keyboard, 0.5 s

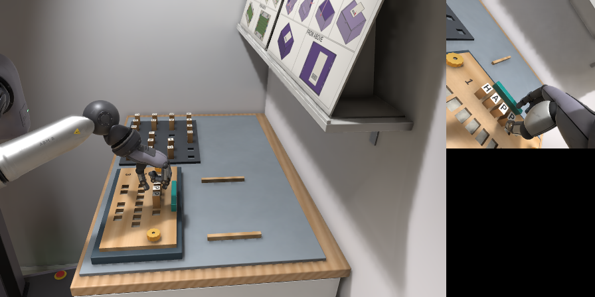R -142 458 678, -1 100 0, 99 1 14, 16, tips 12 19 104, 13 59 105, 6 37 62, -9 33 55. Base. Camera 552, 1 47 88, 100 -3 0

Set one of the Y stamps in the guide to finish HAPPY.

> a15 w57 q18
